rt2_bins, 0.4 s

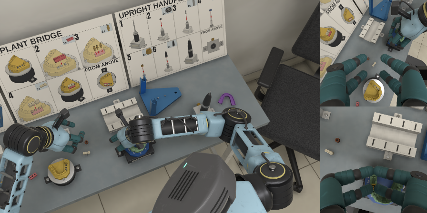R 444 24 867, 37 10 -92, 26 -97 0, 0, tips 19 -6 108, 19 7 108, -19 8 109, -19 -9 109. L 457 183 1000, 25 -52 -82, -90 -43 0, 24, tips 19 20 131, 19 -20 131, -19 -20 131, -19 20 131. Base. Camera -30 177 2032, 41 -23 -88, -40 -92 6

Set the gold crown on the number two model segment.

0 128 128 124 128 128 128 255 128 128 128 128 128 128 128 128 128 128 128 128 128 128 128 128 128 128 200 128 128 128 128 128 128 128 128 128 128 128 128 128 128 128
